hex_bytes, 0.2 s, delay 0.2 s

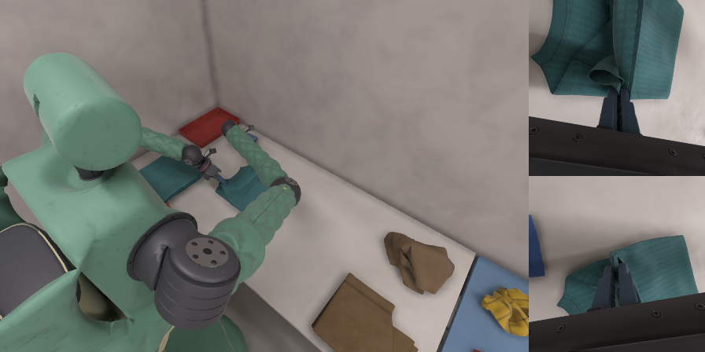R -43 1010 1079, 58 81 -3, 60 -46 -65, 7. L -194 1011 907, 58 81 -3, 60 -46 -65, 3. Base. Camera 1124, 0 73 68, 100 0 0

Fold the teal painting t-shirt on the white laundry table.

7B97788B9800800800EDE7AA7738C2800800800FEC800800800
